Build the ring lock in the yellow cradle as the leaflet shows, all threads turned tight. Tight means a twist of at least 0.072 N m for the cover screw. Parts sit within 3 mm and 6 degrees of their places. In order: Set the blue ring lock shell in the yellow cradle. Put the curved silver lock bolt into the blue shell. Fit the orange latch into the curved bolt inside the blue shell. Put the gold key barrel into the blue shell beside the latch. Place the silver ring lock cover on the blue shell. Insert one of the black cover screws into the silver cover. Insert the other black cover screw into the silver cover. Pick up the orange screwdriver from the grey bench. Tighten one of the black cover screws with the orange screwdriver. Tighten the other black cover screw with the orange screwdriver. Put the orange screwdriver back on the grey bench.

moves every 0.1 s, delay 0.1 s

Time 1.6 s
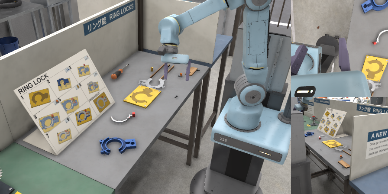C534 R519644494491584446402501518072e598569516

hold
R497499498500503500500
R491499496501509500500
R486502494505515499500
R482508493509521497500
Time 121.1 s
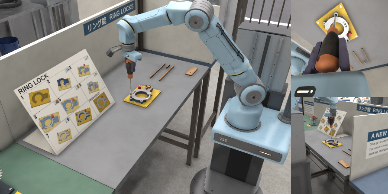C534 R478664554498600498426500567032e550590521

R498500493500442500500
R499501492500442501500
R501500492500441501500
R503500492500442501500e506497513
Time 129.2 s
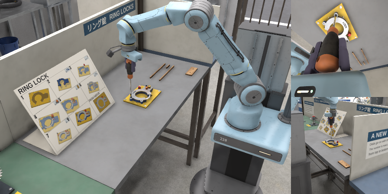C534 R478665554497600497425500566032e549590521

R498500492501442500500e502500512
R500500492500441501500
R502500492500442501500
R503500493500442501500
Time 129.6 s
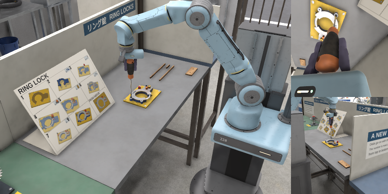C534 R477665550500600496401499484032e551590526

R504500493501442500500
R505500495501441501500
R506500496500443501500
R508500498500444500500
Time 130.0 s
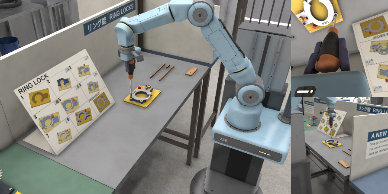C534 R478665548502600498440500420032e553588530

R508500499501444500500e509496512
R507500500501444501500
R507500503500445501500
R507500504500445501500
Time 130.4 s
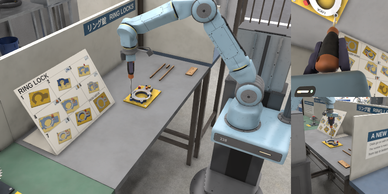C534 R482665547503600501520500402032e556587535

R506500505500445500500
R504500505500446500500
R503501506500447501500
R502500507500447501500e506501516
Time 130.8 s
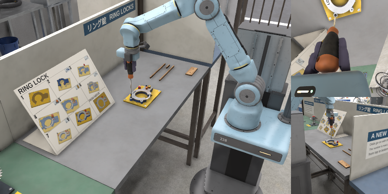C534 R484665550501600502590500457032e560586539

R501499508500448501500e505502517
R499500508500447501500e503503517
R498500507501448501500e502504516
R496500506501453500500
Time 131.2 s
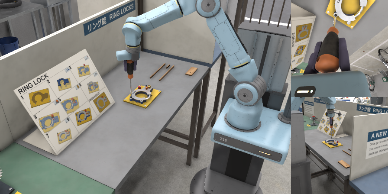C534 R484665553499600502594501534032e562587546

R496500504500460500500
R497500502500471500500
R499500501500482500500
R499500501500492500500
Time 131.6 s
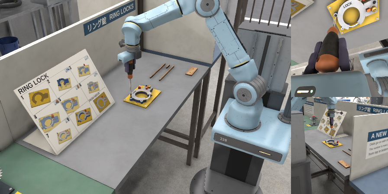C534 R483665554498600502564500577032e562589551

R500500501
R500500500500499500500
hold
R500500500
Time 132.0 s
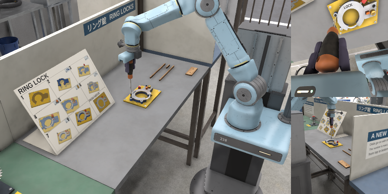C534 R483666555498600502560500580032e562589552

hold
R500501499
R500503499
R500505499
R500506500500501500500
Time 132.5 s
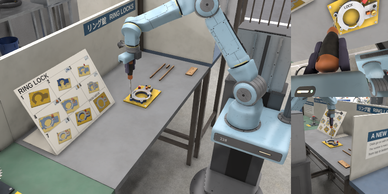C534 R483666554498600502560500580032e562589552

R501505500500506500500
R501503499499513500500
R502504498499523500500
R503504496500533500500
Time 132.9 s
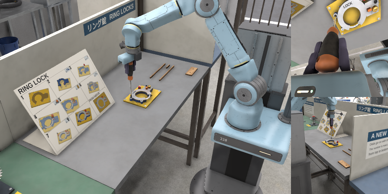C534 R483667554497600502567501574032e562589551

R503504494500543499500
R502504493500550499500
R501504493499553499500
R500504492499553500500e496499488
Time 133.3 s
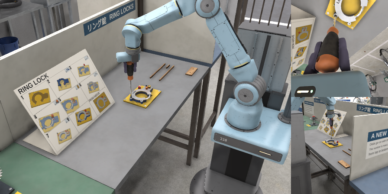C534 R484667552499600503599500513032e561587545

R499504492499554499500e495500489
R497504493499555499500e493501488
R496503493499556499500e492501487
R495503494499556499500e491502488
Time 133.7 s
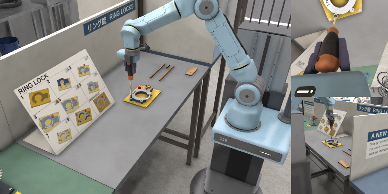C534 R484667549501600502584500446032e559586540

R494503495499556499500e491503488
R493503497499556499500e490504489
R492503498499556499500e490505490
R492503500499557499500e490505490
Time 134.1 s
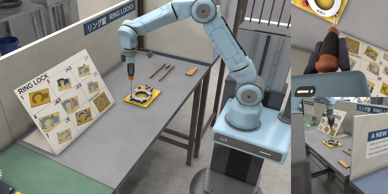C534 R481667547502600500507500400032e556587534

R492503501499559499500e490505490
R493503503499559499500e491505490
R494503504499558499500e492505491
R495503505499559499500e492504491
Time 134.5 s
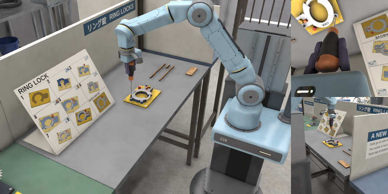C534 R478667548502600498437500423032e552589530

R496503505499555499500
R498503505499545499500
R499503503499532500500
R500503501499516500500
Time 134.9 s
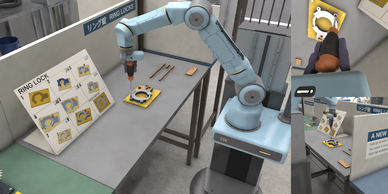C534 R477667551500600497400500495032e550590526

R500503500
hold
hold
R499502499499497500500
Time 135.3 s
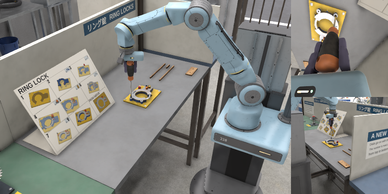C534 R477667551499600497400499502032e549590525

R499500499499494500500
R500499499499495500500
R500498500
R500495500
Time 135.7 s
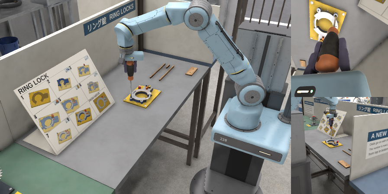C534 R477667551500600496400500496032e549590525

R500493500
R500495500
R500498500
hold
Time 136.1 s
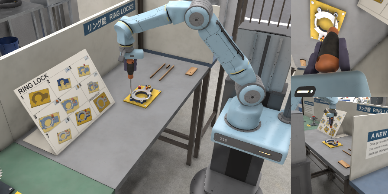C534 R477665551500600496400500496032e550590526

hold
R500492500
R501484501500497500500
R505480503500485500500
R508482505501471500500
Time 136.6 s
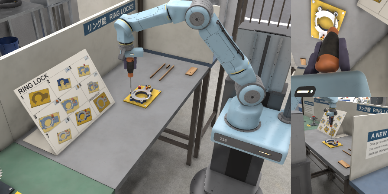C534 R477662551500600496400500495032e551589526

R512487506500459501500
R514491507500452501500
R516493509501448500500
R516495509501447500500
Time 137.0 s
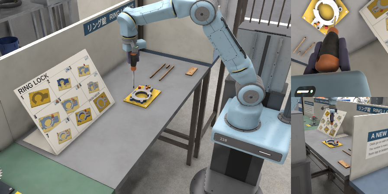C534 R481656554501600496419499442032e556586529

R517497510500447500500e517493514
R518499512500447501500
R518500514500448501500
R518500513501450500500
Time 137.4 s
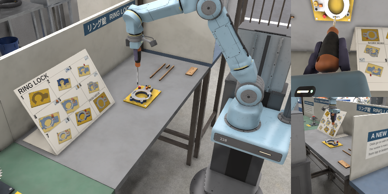C534 R489654558503600499485499401032e563583535

R517501516501449500500
R517502517500449501500
R517504519500450501500
R517505520500451501500
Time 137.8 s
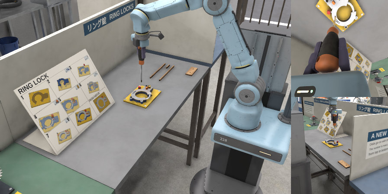C534 R496655565503600501558500418032e569580539

R515506520500456500500
R513508519501463500500e510500514
R510509514501475500500
R507508510500486500500
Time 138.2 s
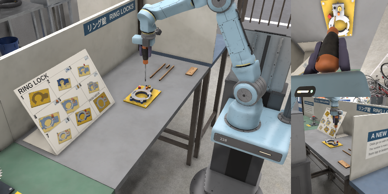C534 R503658573501600503596500470032e575579544

R504506506500493500500
hold
R501501501500499500500
hold
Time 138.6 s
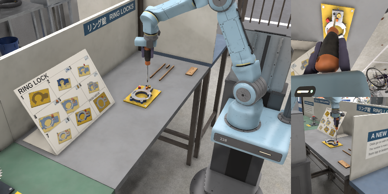C534 R505661576501600503599500484032e576580546

hold
hold
R499501499500505501500
R499502499500512500500
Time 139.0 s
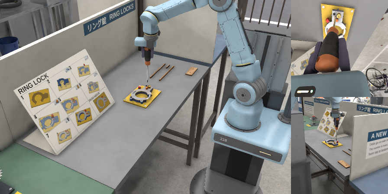C534 R505661576501600503599500484032e576580546

R498503498500519500500
R497504498500525500500
R497504497500528500500
R497504497500527500500
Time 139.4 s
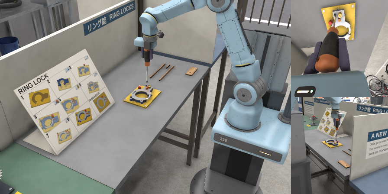C534 R505662576501600503591500459032e574580545

R497503497500524500500
R497503498500520500500
R497502499500514500500
R498501500500508500500
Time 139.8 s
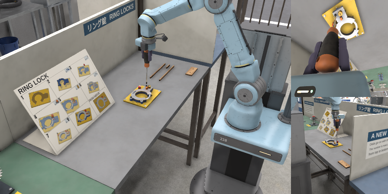C534 R503664575502600502568500427032e571581543

R499500500500504500500
R500500500500502500500
hold
hold
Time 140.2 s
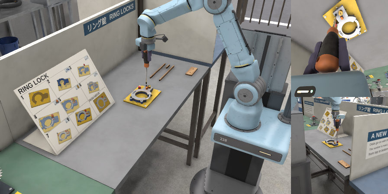C534 R503664575502600502564500423032e571581543

R501502499
R502503499
R501504500
R500505500
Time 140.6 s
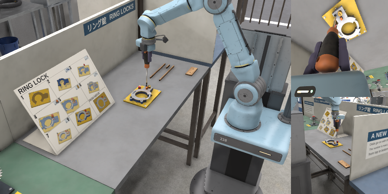C534 R503665574502600502564500423032e571581543

R500506500
R500506500
hold
R500504500499500499500
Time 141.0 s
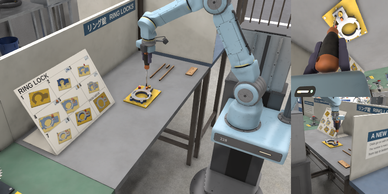C534 R503666574502600503564501423032e570581543

hold
hold
R499504500499506500500
R498503499499513500500
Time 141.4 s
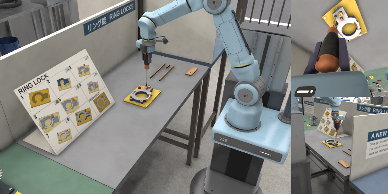C534 R503666574502600502564501423032e570581543

R496503498499522499500
R495503498499532499500
R494503498499544500500
R493503498499552500500
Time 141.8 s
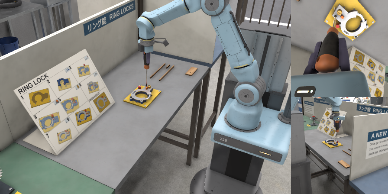C534 R501666574503600501529500404032e568582542

R491503500500556499500e489505496
R491503501499557499500
R492503503499557500500
R493503504499556500500
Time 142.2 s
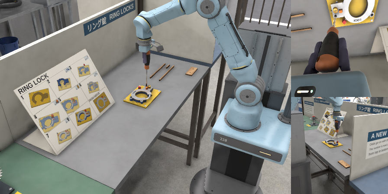C534 R498666574503600498448500414032e564584539

R494503506499556500500
R495503507499557500500
R497504507500557500500
R498504507500557500500
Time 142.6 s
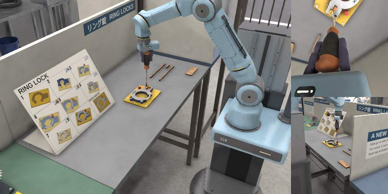C534 R496666577501600496402500481032e559585536

R500504508500557500500
R501504508499557500500
R503504507500556500500e494502491
R504504505500556500500e495501490
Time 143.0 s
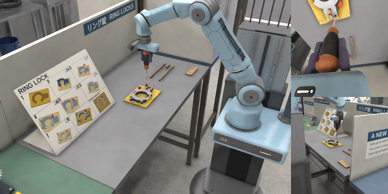C534 R497666580498600496415500552032e556587532

R505504504500557500500
R506504503500557500500
R506504502500557499500
R507504500500557499500
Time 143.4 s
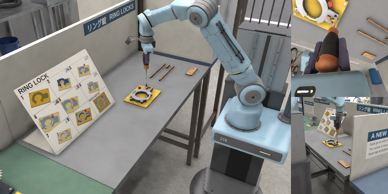C534 R500666582497600499493501600032e553587526

R507504498500556500500
R506504497501555500500
R504504496500547499500
R502504497501535499500e492507486
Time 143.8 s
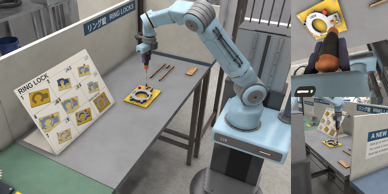C534 R503666581497600501568501574032e549590518

R501504498501519500500e496503492
R500504499501507500500
hold
hold
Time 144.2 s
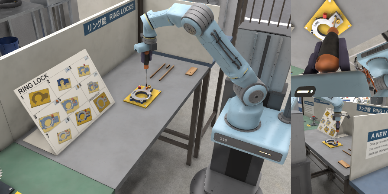C534 R503666580498600502583500555032e547591514

R500499499501498501500
R500494499501495501500
R499492500501486501500
R497494502500475500500
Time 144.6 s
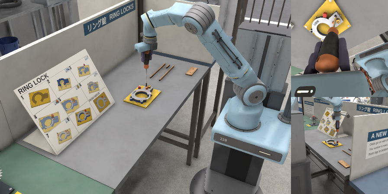C534 R503665580497600503580500560032e548591514

R495497503500460500500
R493499503500448501500
R493499502500443501500
R492500501500442501500
